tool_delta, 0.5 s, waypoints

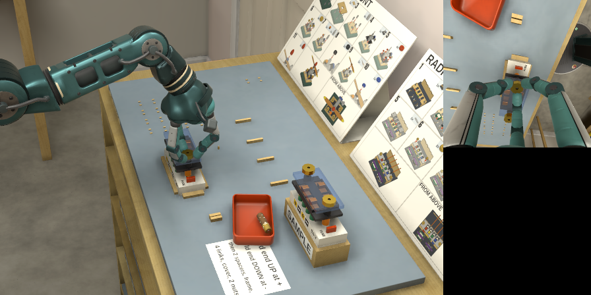R -51 799 1034, -1 100 0, -100 -1 2, 18, tips 0 -18 151, 15 8 151, -15 9 151. Base. Camera 1737, 1 61 80, 100 -2 0

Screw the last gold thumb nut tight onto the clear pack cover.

R498498498500499619485t500508496i490495495m510494495 B500500500
